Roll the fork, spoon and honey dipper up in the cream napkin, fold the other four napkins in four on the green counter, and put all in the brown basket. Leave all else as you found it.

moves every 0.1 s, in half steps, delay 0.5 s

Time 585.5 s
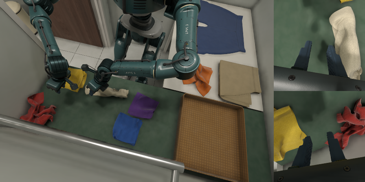C569 R401661308461591488472476407030e395597382 L444660304453586482548542577030e542593304

hold
hold
hold
hold
hold
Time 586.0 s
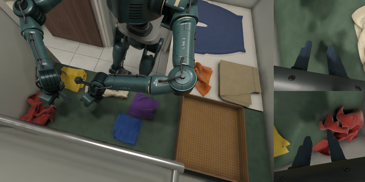C569 R398662297461591489472476407030e392597371 L441661292453587483548542577030e539593294

R496508494504500502497
R490518488508502504494
R484528484512502506500
R480532480514502508497
R482532480514504510500
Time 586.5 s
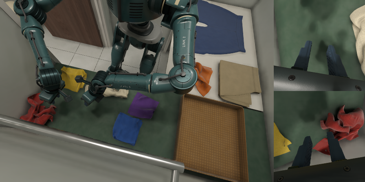C569 R398662297461591488472476407030e392597372 L441661293453587483548542577030e539593294

R484528482512504508500
R488522486510502506500
R492514490508500504500
R496506496
R498502500500500502500
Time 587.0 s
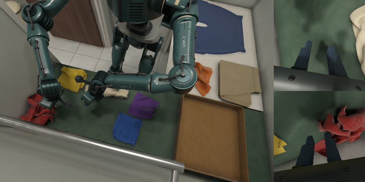C569 R394669293455589500471485406021e402601364 L441661293453587483548542577030e539593294

hold
hold
R498504500
R496508502500500500497
R494514504
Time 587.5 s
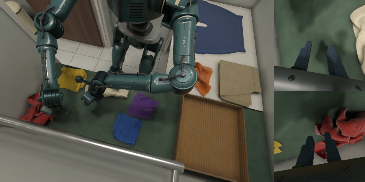C569 R392672291452588505471490405021e411603359 L441661293453587483548542577030e539593294

R492518506
R490520506
R490520504
R490520502
R492520502
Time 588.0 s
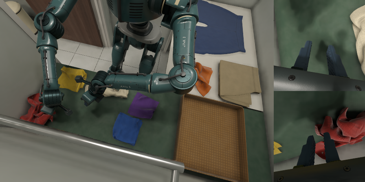C569 R391674291452588505470490405018e410604360 L441661293453587483548542577030e539593294

R492520504
R490520502
R492518502
R494516502
R494512500
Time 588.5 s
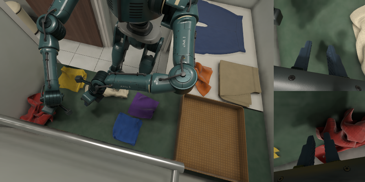C569 R388680292452588505470490405018e411607360 L441661293453587483548542577030e539593294

R496508500
hold
R500502500
hold
R500500500
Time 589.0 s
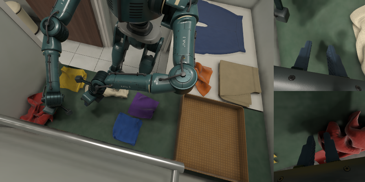C569 R386684293452588505470490405018e413609360 L441661293453587483548542577030e539593294

hold
R498500500500500500482
R500500500
hold
hold
hold
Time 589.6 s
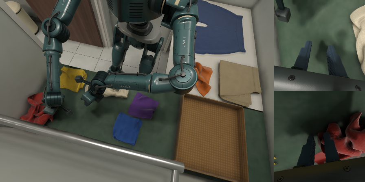C569 R386685293452588505471490405018e413610360 L441661293453587483548542577030e539593294

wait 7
R504482498496504498500 L512496496504500504500
R508462498490508496500 L524494492508500506503
R514444498484512496500 L536490488510498510500
R518436498482516494500e452462516 L542488486514498512500
R518436496482520494500 L540488484514498512500
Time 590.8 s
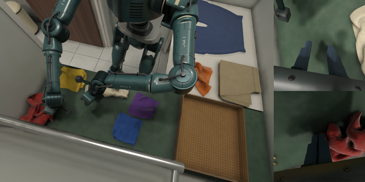C569 R386685293452588505471490405002e413610360 L441661293453587483548542577030e539593294

R518446496482524494500 L532492488510500510500
R514454498482528494500 L526494490506500508500
R514456498482530494500 L522494490506500506503
R514460498482530494500 L520494492506500504500
R516462498482528494500 L520496492506498504500
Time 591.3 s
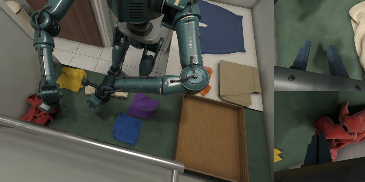C569 R389672292456590499460479411002e402602364 L449658290446584490544538581033e553593294

R514464498482530494500 L518496492506498506500
R514468498482530494500 L516496492506500506500
R514468498482530494500 L514496494506500504500
R514468498484528496500 L512496494504500504500
R512468498484530496500 L514496494504500506500
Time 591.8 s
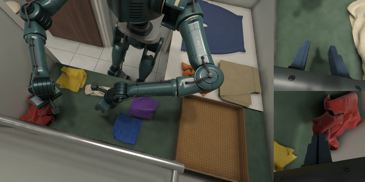C569 R394660291459591494437468429002e398598367 L456657287441581495542536584036e562593295

R514470498482530494500e494488502 L514496494506500506500
R514470498482530494500 L512496494506500506500
R516468498482530494500 L512496494506498504500
R516466496482528494500 L512498494506498504500
R518464496482528494500 L514498494506500506500
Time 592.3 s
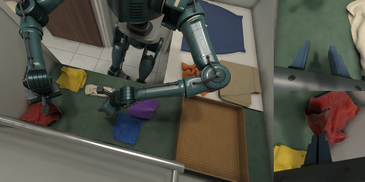C569 R397650291461592490420461455002e396596367 L460655285437578498540534586036e568594297

R520464498482530492500 L514496494506500506500
R520462498482528490500 L514496494506500506503
R520462498482528490500 L514496492506500506500
R522462496482528490500 L514496494506500506500e514500506
R524462496482528490500 L514496494506498504500
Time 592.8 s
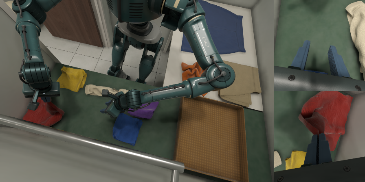C569 R401641290463592485409461486002e395593368 L464655283433575502537530588036e572595298

R524460496484528490500 L512498492506498504500
R524460496482528488500 L512498494506500506500
R524460496482528488500 L512496494506500506500
R524462498482528490500 L512496494506500506500
R524462496482528490500e504488496 L510498494506500506500
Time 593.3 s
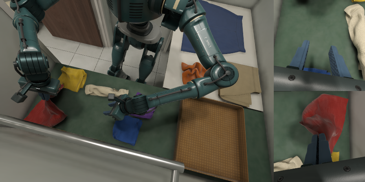C569 R407631289466592478406469517002e395591368 L468653282429570506536527589039e576596300

R522462496482528490500e504488496 L510498494506498506500
R524462498482526490500e506490494 L510496494506498506500
R524462498482528490500 L508496496506500504500
R522462498482528488500 L508498496506500504500
R522464498482524486500 L508500496506500504500
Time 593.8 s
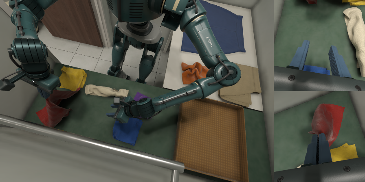C569 R414620288468591472413484546002e396589367 L471653280426566510534524591039e580598302

R520464498480522484500 L506498496504500506500
R520464498478522484500 L506498496504500506500
R522466498478522484500 L506498496504498504500
R522466496480522484500 L506498496504498504500
R522466496480522484500 L506498496504500504500
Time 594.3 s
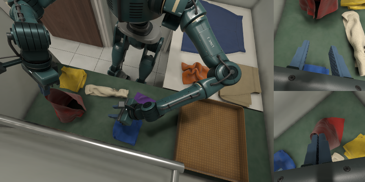C569 R420610287469588464427502568002e398587365 L474652278423562513532520593039e582600303

R522464498478522484500 L504498496504500504500
R520464500478522484500 L504498496506500504500
R518466500480522482500e502492498 L504498496506500504500
R518468498480522484500e506496496 L502498496504500504500
R518470498480520486500e508500494 L502498498502500504500
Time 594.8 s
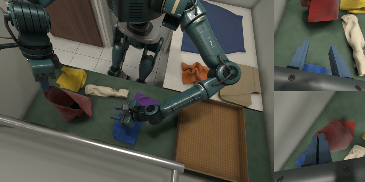C569 R426600287474584453445527579002e399587364 L475651277420558515530518594039e583602305

R516474500484516488500e508500494 L502500498504500504500
R512480500488512490500e506500496
R508484500490508492500e500498500
hold
R500500500500502500500
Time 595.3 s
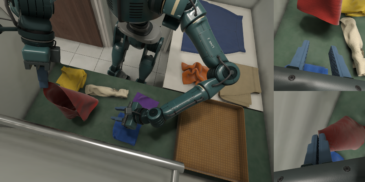C569 R431590286475578442468549581002e400586363 L476650276418554517530515594039e583603305

R500500498500502500500
hold
R500500500
hold
hold
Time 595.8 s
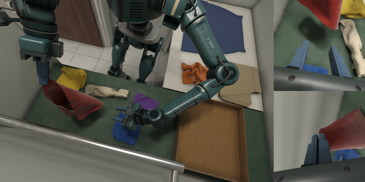C569 R433587286475574438478558578002e401586363 L476651276417553518530514594039e584603305

hold
hold
hold
hold
hold
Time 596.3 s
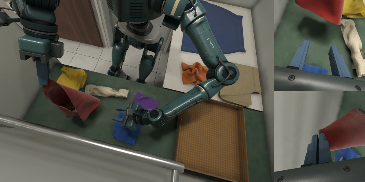C569 R433587286475574438478558578002e401586362 L476651276417553518530514594039e584603305

hold
hold
hold
hold
hold
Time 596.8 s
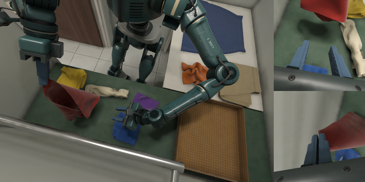C569 R434587286475574438478558578002e401586362 L476651276417553518530514594039e584603305

hold
hold
hold
hold
hold
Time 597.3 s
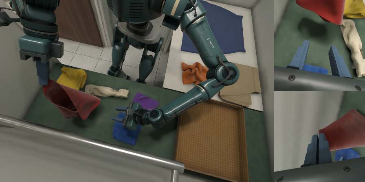C569 R434587286475574438478558578002e401586362 L476651276417553518530514594039e584603305

hold
hold
hold
hold
hold
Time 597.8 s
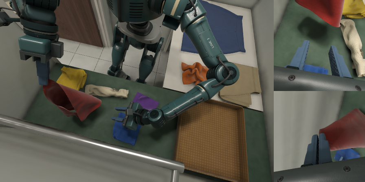C569 R434587286475574438478558578002e401586362 L476651276417553518530514594039e584603305

hold
hold
hold
hold
hold
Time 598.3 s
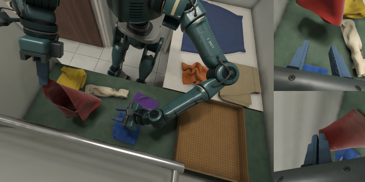C569 R434587286475574438478558578002e401586362 L476651276417553518530514594039e584603305

hold
hold
hold
hold
hold
